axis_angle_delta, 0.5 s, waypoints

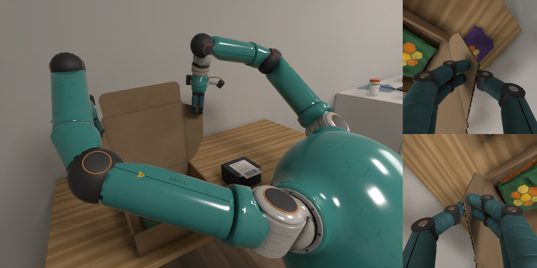R 499 -62 1114, 30 -14 -94, -51 82 -28, 0, tips 0 -10 145, 12 4 145, -12 9 147. L 657 275 1110, 40 -18 -90, 91 18 37, 0, tips 0 7 146, 12 -7 145, -12 -12 147. Base. Camera -27 561 1362, 59 -71 -39, -79 -61 -9

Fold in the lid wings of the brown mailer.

right position: -1.1 1.8 -0.3; rotation: 0.27 -0.24 -0.93 15.4; thumb: 0.0 1.2 -0.6; index: 0.0 -0.2 -0.1; middle: 0.0 -1.2 -0.5
left position: -1.9 -0.5 -0.1; rotation: -0.44 0.19 0.88 14.7; thumb: 0.0 -1.3 -0.7; index: 0.0 0.3 -0.2; middle: 0.0 1.3 -0.6
base: 0.0 0.0 -0.1
